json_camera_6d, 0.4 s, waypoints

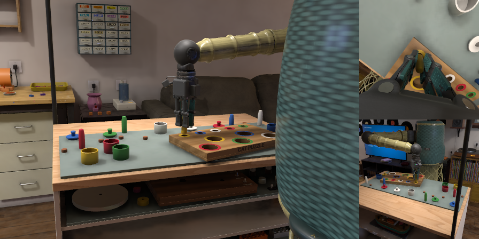R 18 5 1193, -2 97 24, 58 -18 79, 16. Camera 380, 2 -97 -24
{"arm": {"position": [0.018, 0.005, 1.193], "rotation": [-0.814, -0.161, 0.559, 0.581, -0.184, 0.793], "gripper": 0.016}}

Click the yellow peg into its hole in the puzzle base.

{"arm": {"position": [0.018, 0.022, 1.197], "rotation": [-0.813, -0.161, 0.559, 0.581, -0.183, 0.793], "gripper": 0.007}}
